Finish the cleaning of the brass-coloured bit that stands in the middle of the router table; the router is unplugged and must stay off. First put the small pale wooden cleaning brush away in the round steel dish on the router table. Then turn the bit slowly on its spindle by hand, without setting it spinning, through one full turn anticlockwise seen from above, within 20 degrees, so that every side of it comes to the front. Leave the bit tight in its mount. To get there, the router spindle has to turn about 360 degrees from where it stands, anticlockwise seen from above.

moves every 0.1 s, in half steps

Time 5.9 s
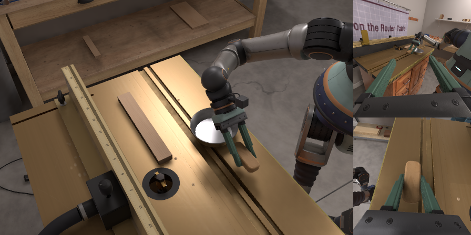C547 R543691386533568435411500454035e548678485 L650647330412507546544477587080e734677356

R478432533500534500500
R475448542500534498500
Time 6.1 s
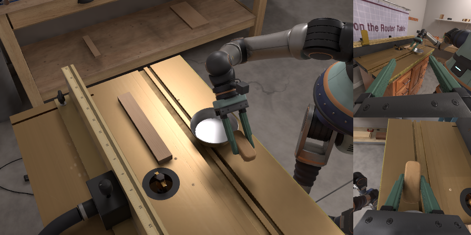C547 R541685390524568431406500466035e550678487 L650647330412507546544477587080e734677356

R471464550500534498500
R467476554500534500500
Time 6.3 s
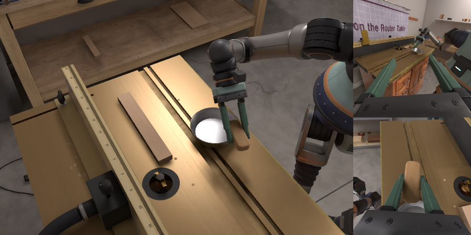C547 R537681396516568429402500479035e554680490 L650647330412507546544477587080e734677356

R465488558500534500500
R464496560500534500500
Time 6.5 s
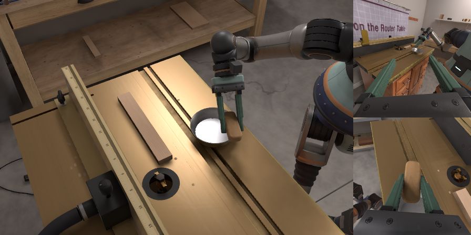C547 R534680403506568427400500491035e559682493 L650647330412507546544477587080e734677356

R464502562500532500500
R464508564500532500500
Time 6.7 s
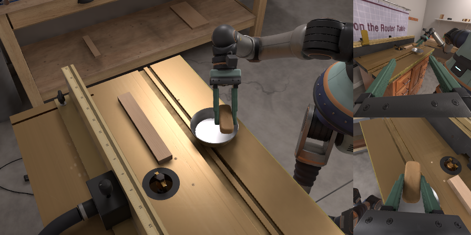C547 R530680410497568427400500504035e565684496 L650647330412507546544477587080e734677356

R466518560500528500500
R471528552500524500500
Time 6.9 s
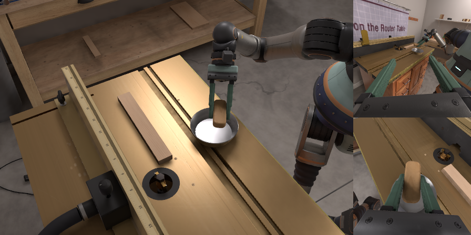C547 R527682415491568427401500512035e572686497 L650647330412507546544477587080e734677356

R482534531500514500500
R493532512
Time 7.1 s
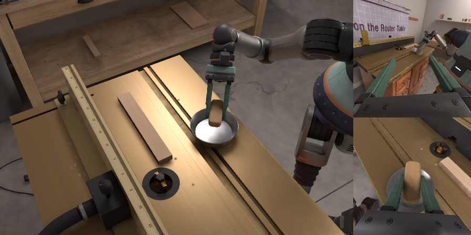C547 R525686419487568428402500518035e577687498 L650647331412507546544477587080e734677356

R498520502
hold
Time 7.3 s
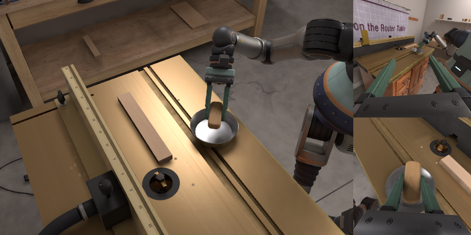C547 R525688419487568428402500518035e578688498 L650647330412507546544477587080e734677356

hold
hold
R500522502
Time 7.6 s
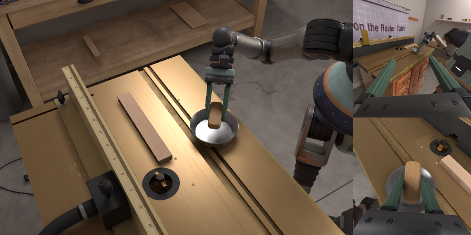C547 R525688419487568428402500518035e578688498 L650647330412507546544477587080e734677356

R502546502
R502554502
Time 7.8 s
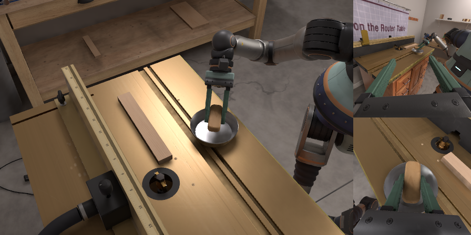C547 R525693419487568428402500518035e582690497 L650647330412507546544477587080e734677356

R500548500
R500536500
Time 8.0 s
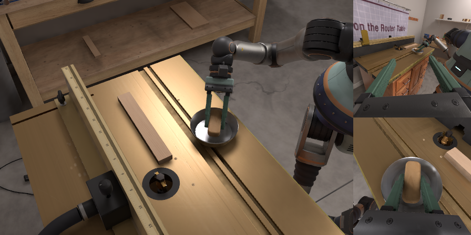C547 R525698419487568428402500518035e585691497 L650647330412507546544477587080e734677356

R500522500
R500510500
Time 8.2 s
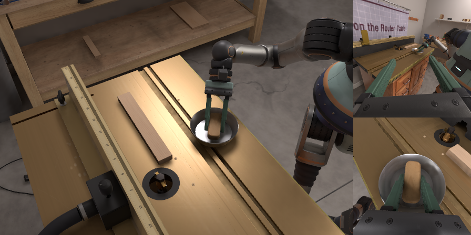C547 R525701419487568428402500518035e587692496 L650647330412507546544477587080e734677356

hold
hold
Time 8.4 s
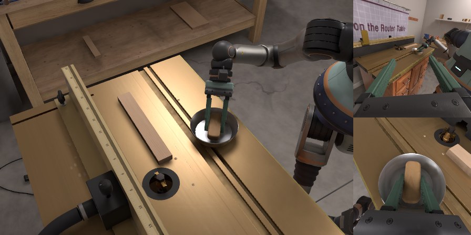C547 R525701419487568428402500518035e586692496 L650647330412507546544477587080e734677356

R500500500
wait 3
R500500500500500500521
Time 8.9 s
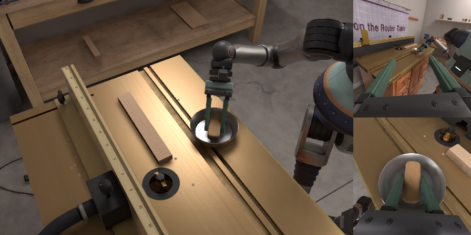C547 R525701419487568428402500518035e586692496 L650647330412507546544477587080e734677356

hold
hold
